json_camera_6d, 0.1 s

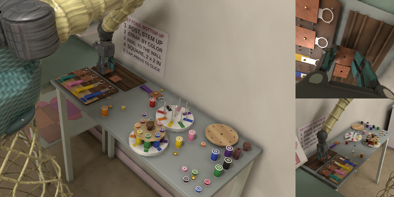R -231 -167 1712, -7 82 56, 72 -35 60, 52. Base. Camera 905, 7 -82 -57
{"arm": {"position": [-0.231, -0.167, 1.712], "rotation": [-0.687, -0.451, 0.569, 0.723, -0.347, 0.597], "gripper": 0.052}, "base": [0.000, 0.000, 0.000]}

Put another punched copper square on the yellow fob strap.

{"arm": {"position": [-0.245, -0.155, 1.672], "rotation": [-0.688, -0.450, 0.570, 0.722, -0.346, 0.598], "gripper": 0.052}, "base": [0.000, 0.000, 0.000]}
